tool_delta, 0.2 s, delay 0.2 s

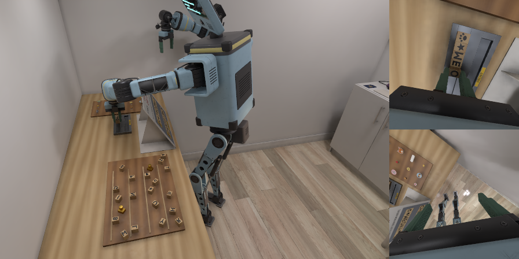R -181 493 1730, 0 100 0, 49 0 87, 110. L -458 810 1300, 0 100 0, 97 0 25, 24. Base. Camera 849, 1 56 83, 100 -2 0

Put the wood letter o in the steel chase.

R500500500 L501500511500500500494 B500500500
